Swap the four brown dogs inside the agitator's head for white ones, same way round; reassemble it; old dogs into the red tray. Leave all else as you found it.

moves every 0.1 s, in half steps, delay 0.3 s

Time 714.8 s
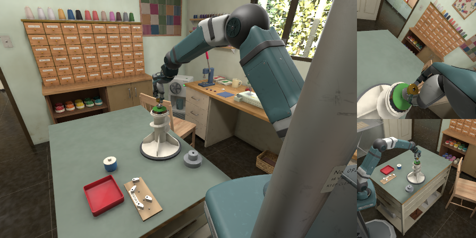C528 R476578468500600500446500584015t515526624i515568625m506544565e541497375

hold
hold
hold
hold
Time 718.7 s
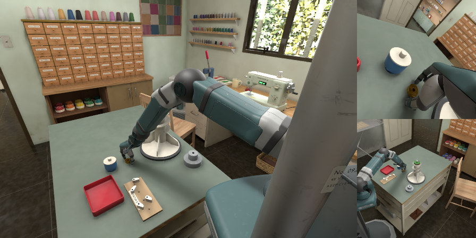C528 R437651435500600500424500565029t515516625i515578625m506544569e509536380

R502488501
R500474500
R498456499
R502442501
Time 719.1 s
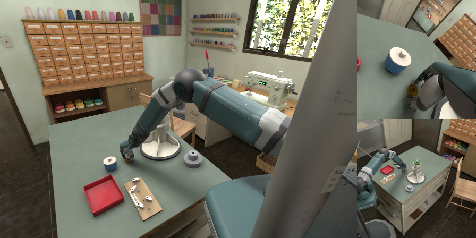C528 R438651436500600500424500565030t515516625i515578626m506543574e509535380

R512418508500502500500
R522396519500504500500
R539380534500508500500
R556378546500512500500
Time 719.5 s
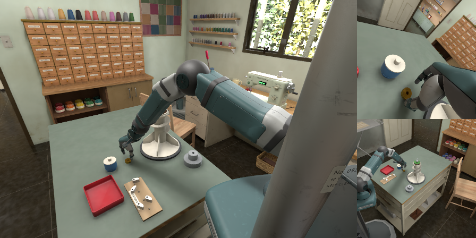C528 R438639436500600500424500565030t515516625i515578626m506543574e512526378

R566380553498514499500
R567382556498514499500
R567382556499514497500
R569382556500514500500
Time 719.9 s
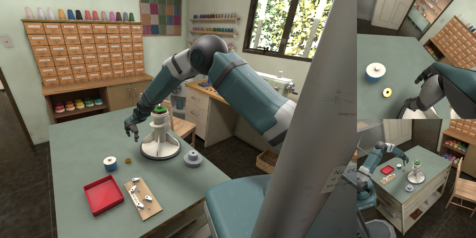C528 R448615444499600500429499571030t515516625i515578626m506543574e522511376

R570382557500514500500
R570386557500514500500
R569408559500514500500
R565436555498514499500
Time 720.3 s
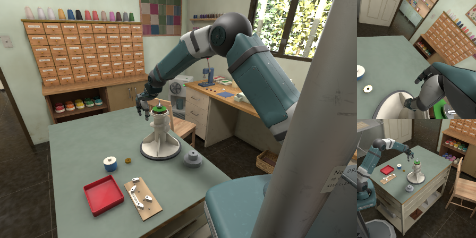C528 R462590455500600500437500578030t515516625i515578626m506543574e533500373

R552468544498512499500
R537488530
R519498516
R508500506500500500500
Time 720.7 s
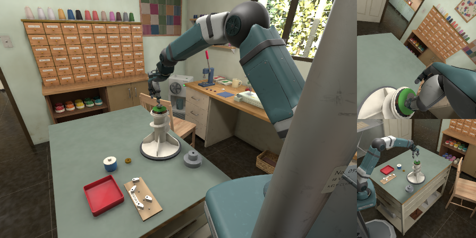C528 R474576466500600499445500583030t515516625i515578626m506543574e540497374

hold
hold
hold
hold
